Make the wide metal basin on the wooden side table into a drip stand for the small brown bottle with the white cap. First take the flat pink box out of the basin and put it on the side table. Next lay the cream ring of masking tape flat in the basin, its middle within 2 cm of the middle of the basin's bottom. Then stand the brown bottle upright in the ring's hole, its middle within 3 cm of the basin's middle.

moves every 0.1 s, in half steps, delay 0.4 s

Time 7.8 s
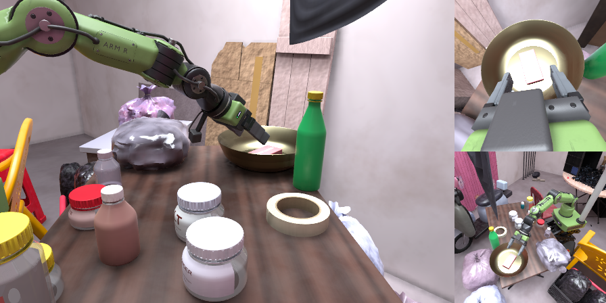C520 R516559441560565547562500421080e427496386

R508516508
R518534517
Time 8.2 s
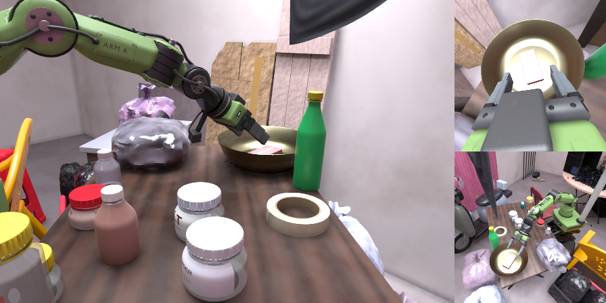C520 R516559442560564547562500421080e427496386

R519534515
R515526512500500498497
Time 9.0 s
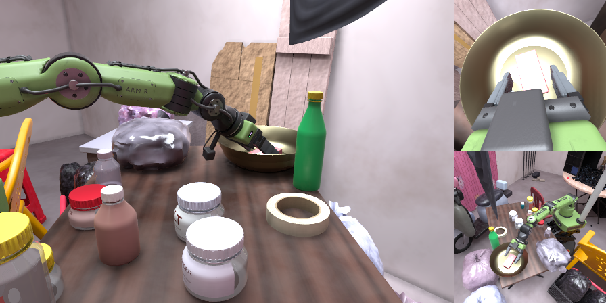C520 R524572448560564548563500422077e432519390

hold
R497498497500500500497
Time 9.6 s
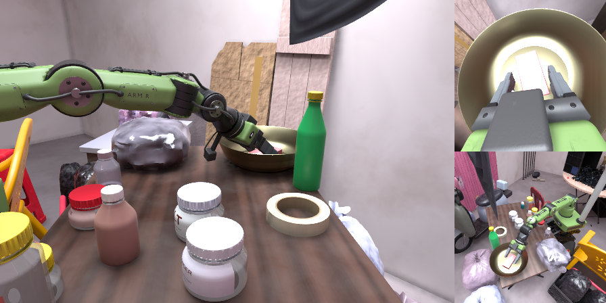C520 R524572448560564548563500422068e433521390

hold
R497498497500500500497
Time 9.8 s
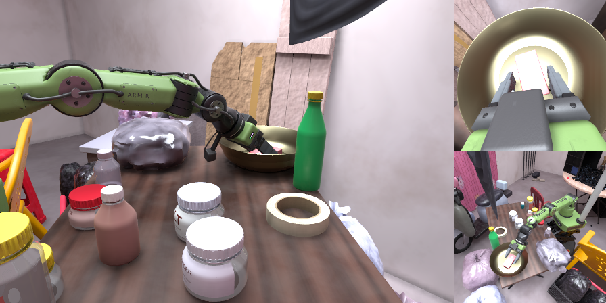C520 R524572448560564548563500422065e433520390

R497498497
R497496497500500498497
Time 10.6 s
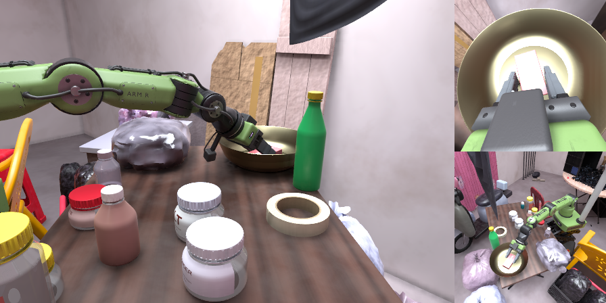C520 R524572448560564548563500422053e432520390

hold
R496496499500500500497
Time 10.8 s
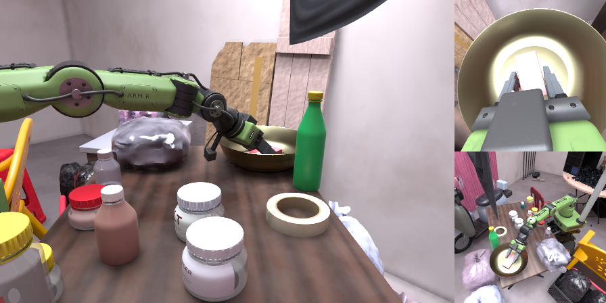C520 R524572448560564548563500422050e433521390

R497486497
R497468497
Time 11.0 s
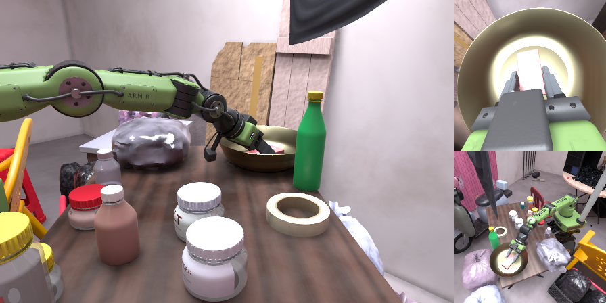C520 R524572448560564548563500422049e433521390

R497440495
R496418493500502500500
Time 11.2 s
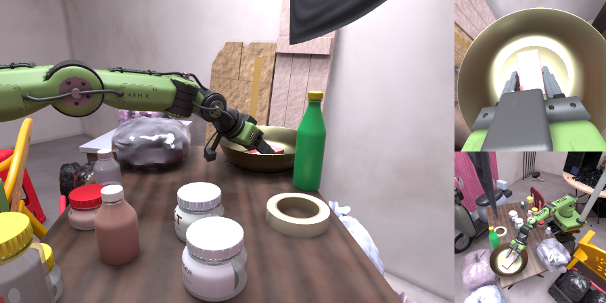C520 R524572448560564548563500422049e433521390

R490414475500506498500
R478426451500512500500
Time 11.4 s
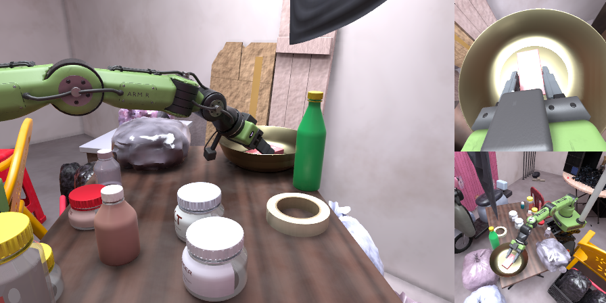C520 R524569448560564548563500422049e432519390

R467442428500518500500
R461458411500522500500
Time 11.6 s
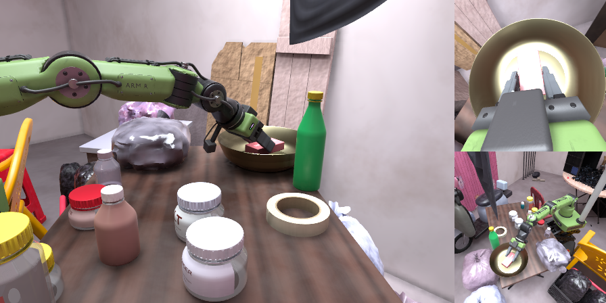C520 R524562448560564548562500422049e432514389

R457472400500526500500
R455484393500528502500
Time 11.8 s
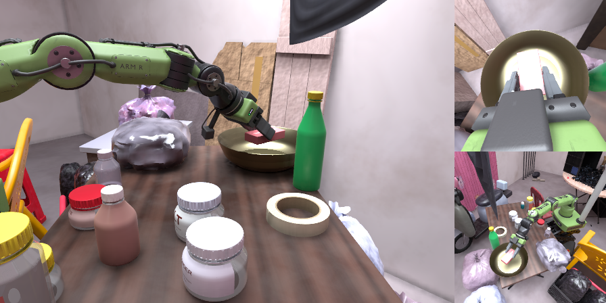C520 R522555444562564545559500419049e429502388

R453494393500528502500
R453504393500526500500
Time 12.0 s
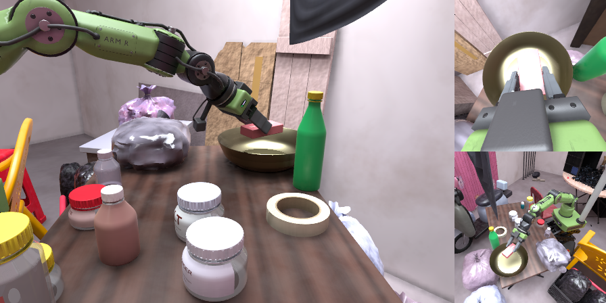C520 R518550435565564541553500415049e424490385

R456522398500526500500
R465548412498522501500
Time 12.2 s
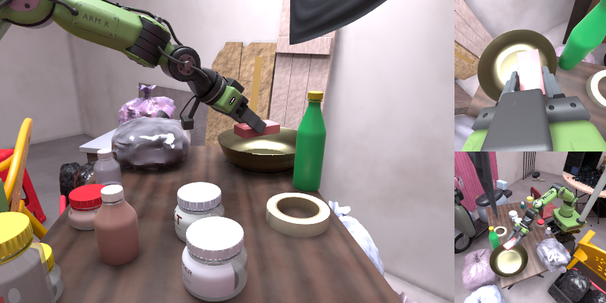C520 R514548425569564535545500410049e420481382

R473572437498516501500
R486584467
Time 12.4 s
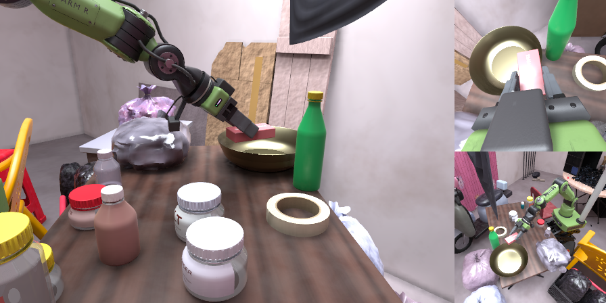C520 R509549414572564528536500407049e415475379

R493580488500504500500
R497564497
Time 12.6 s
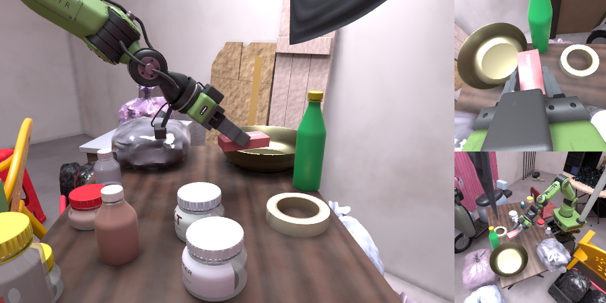C520 R505553405574564522528500404049e414473377

R498544500
R498528500
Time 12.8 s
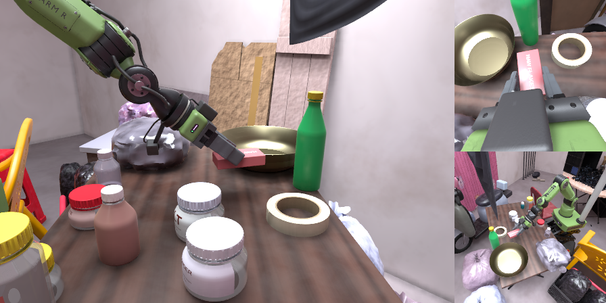C520 R504564401574564519525500403049e417476378

R499518498
R499508498
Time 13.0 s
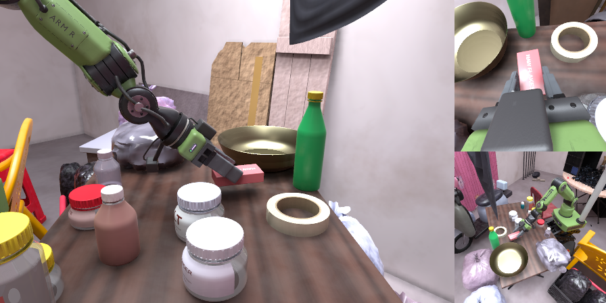C520 R503570401574564518524500403049e420480379

hold
hold
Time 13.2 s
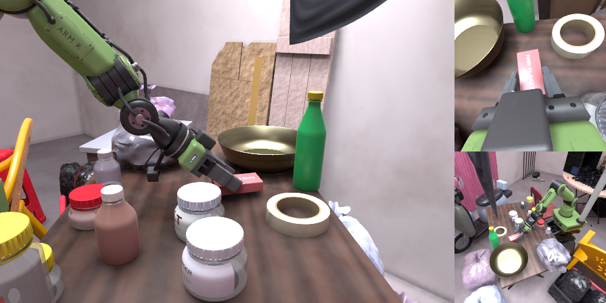C520 R503572401574564518524500403049e421483380

R498496500500500500519
hold
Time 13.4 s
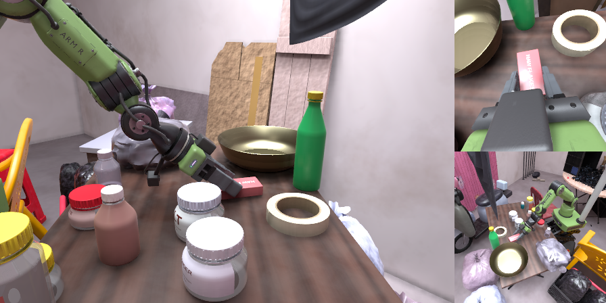C520 R503574401575564518524500403049e422483380

hold
hold
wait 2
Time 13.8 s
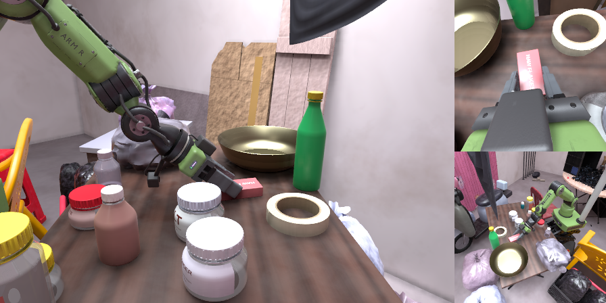C520 R503574401574564518524500403049e422483380

hold
hold
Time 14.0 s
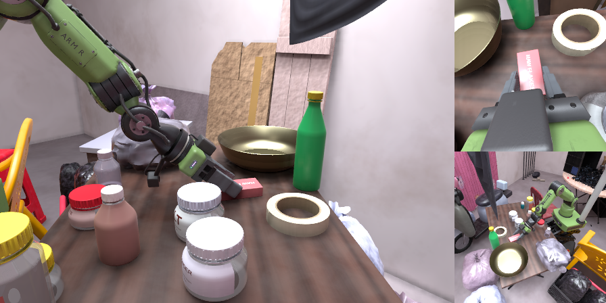C520 R503574401574564518524500403064e422483380

hold
hold
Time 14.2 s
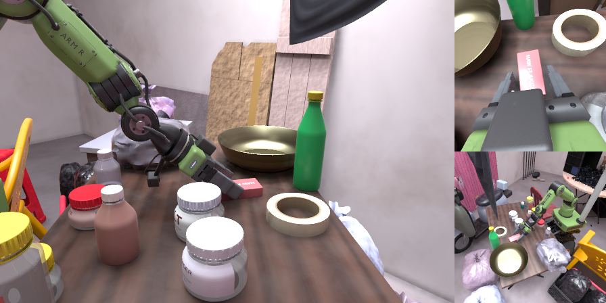C520 R503574401574564518524500403068e422483380

R498478500
R503460497
R521442483500502500500
R544438466501506502497
R568444451501508504500
R580458446499510504500
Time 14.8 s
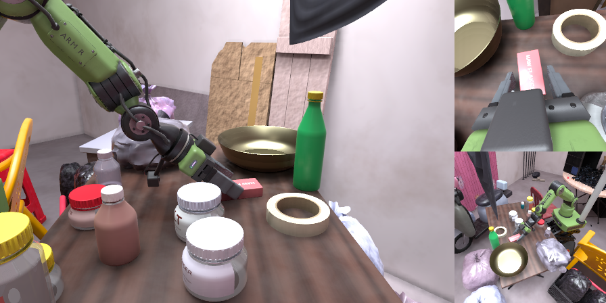C520 R503571401574564518524500403068e420481379

R573472449499508504497
R556480461500506502500
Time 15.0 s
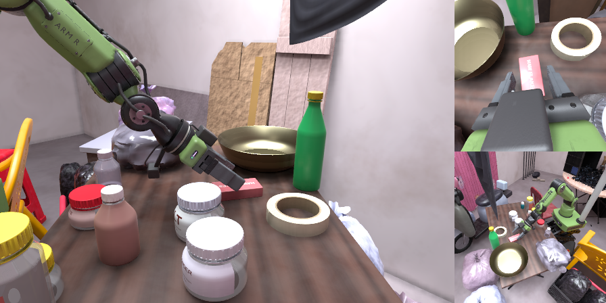C520 R506566399574564518523500403068e420479377

R529486476500504500497
R509494490
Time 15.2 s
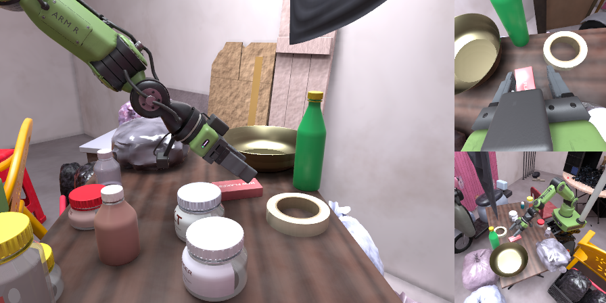C520 R514561394574566515520500402065e422481374

R499494498500500498497
hold
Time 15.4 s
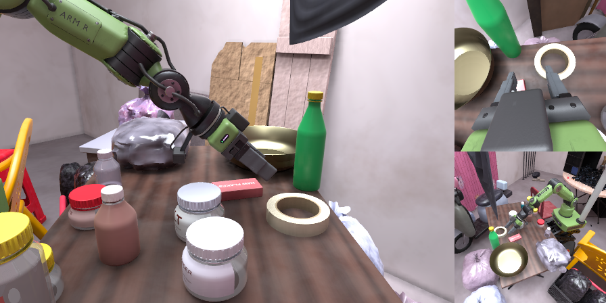C520 R521558389573567513518500402062e425484372

R498496500500500500497
hold
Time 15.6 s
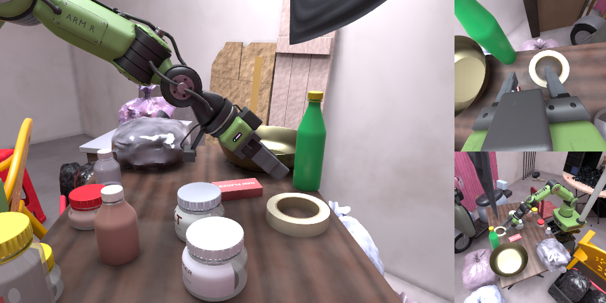C520 R524558387573567512516500401059e425484372

R500500500500500500495
R508516500
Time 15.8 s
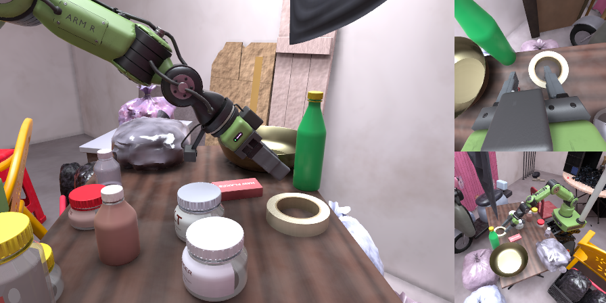C520 R524557387573567512516500401056e425484371

R520534503
R526548503
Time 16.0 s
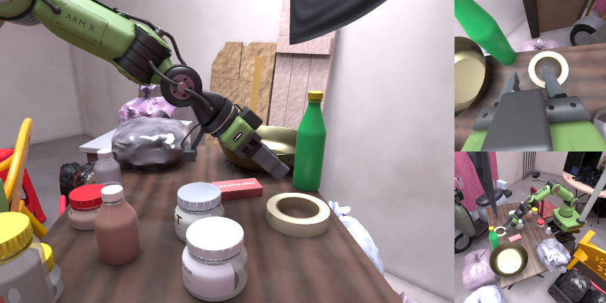C520 R524557387573567512516500401053e425484372

R528550503
R522542502
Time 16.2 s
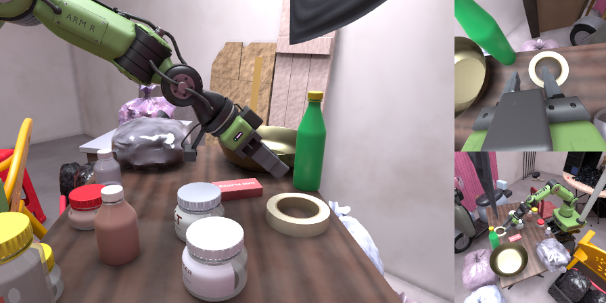C520 R524558387573567512516500401048e426485372

R516532502500500500492
R510520501
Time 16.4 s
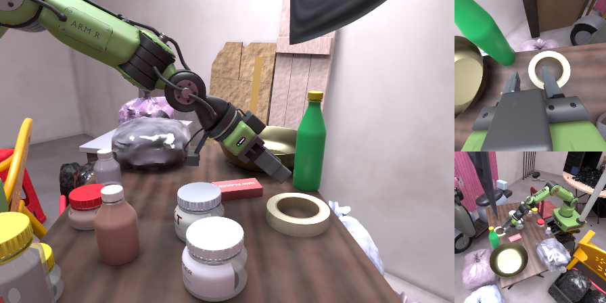C520 R527562388573567512516500401048e429490372

R508514500
R504506499500500498492
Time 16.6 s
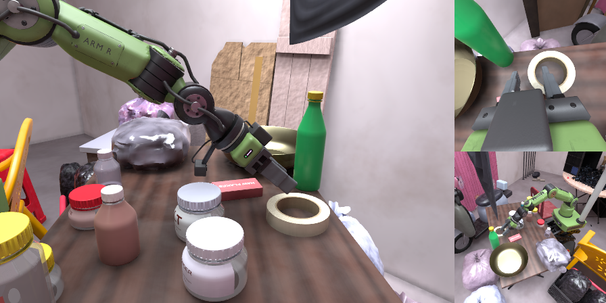C520 R530568388573567512516500401048e431496372

hold
R499496498500500498492
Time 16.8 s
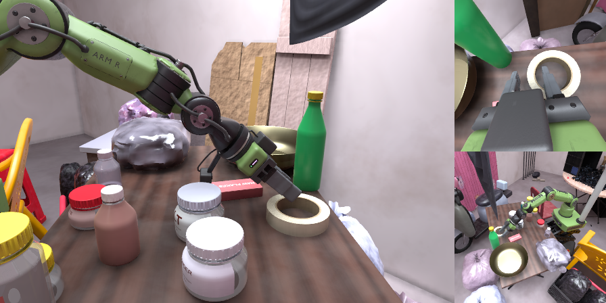C520 R531571389573567512516500401048e433499373

hold
R498496500502500500492
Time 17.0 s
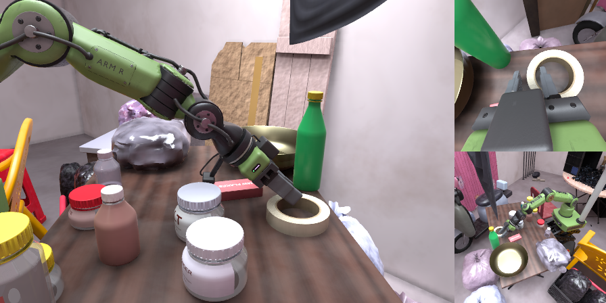C520 R532572389573567512516500401034e433500373

R498498500
R498498500500500500492
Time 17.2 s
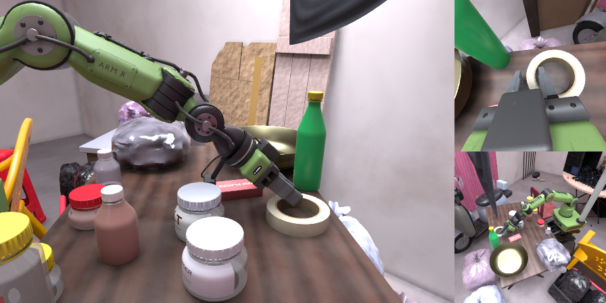C520 R532573389573567512516500401028e433500373

hold
hold
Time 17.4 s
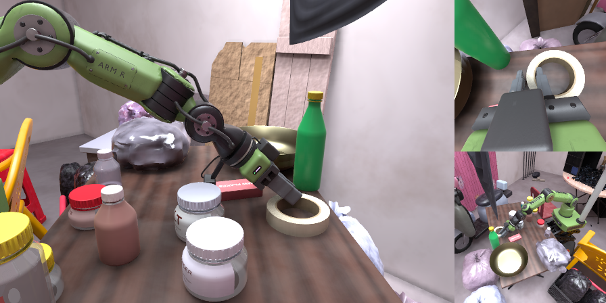C520 R532573389574567512516500401020e433500372

R499478498
R496456501
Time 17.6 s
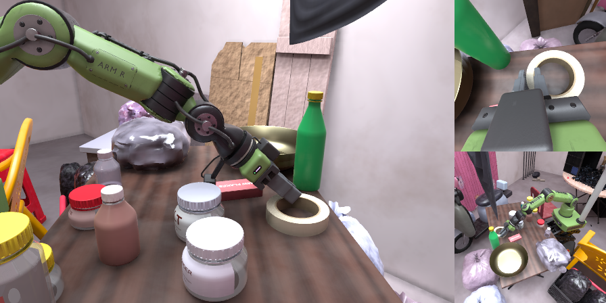C520 R532572389573567512516500401018e433500372

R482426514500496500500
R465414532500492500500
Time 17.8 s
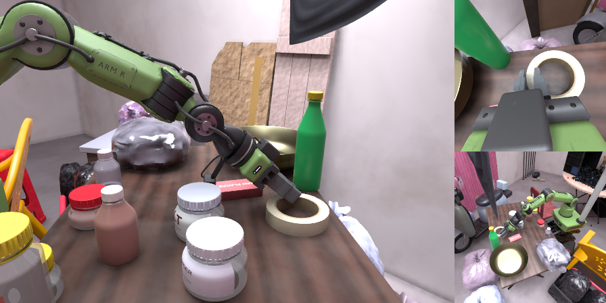C520 R532572389574567512516500401018e433500373

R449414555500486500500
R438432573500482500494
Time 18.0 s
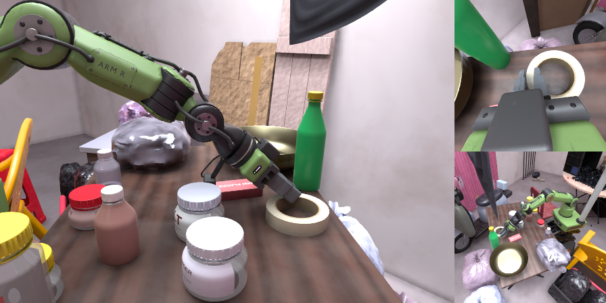C520 R532569389573567512516500401017e432498372

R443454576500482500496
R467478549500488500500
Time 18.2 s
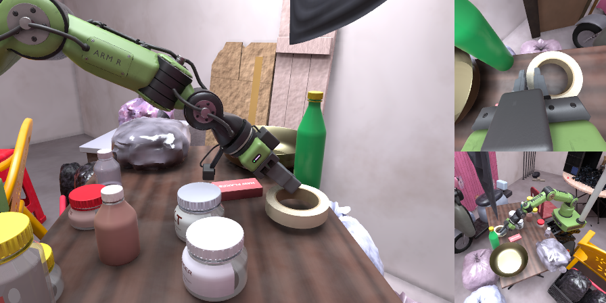C520 R530563391573567513518500402018e429491373

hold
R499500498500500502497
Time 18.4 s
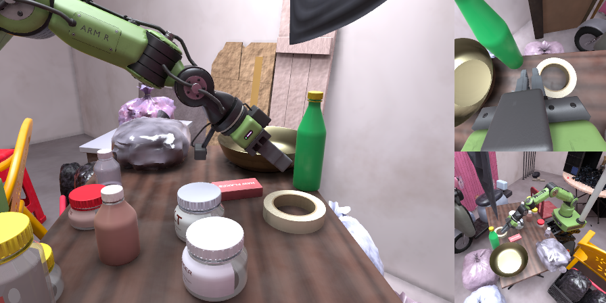C520 R525555397573567517523500403011e424484375

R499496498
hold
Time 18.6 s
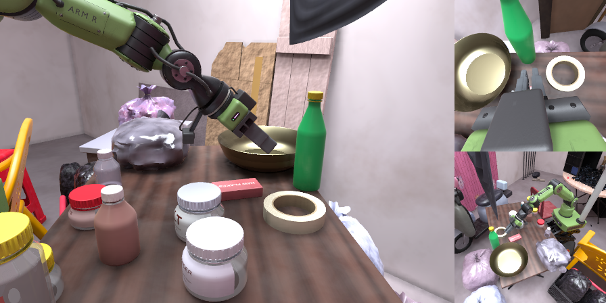C520 R519551405572567522529500404007e421481377

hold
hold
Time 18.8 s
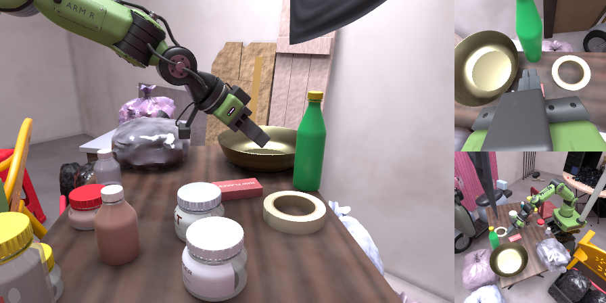C520 R519551405571567522530500405000e421481377

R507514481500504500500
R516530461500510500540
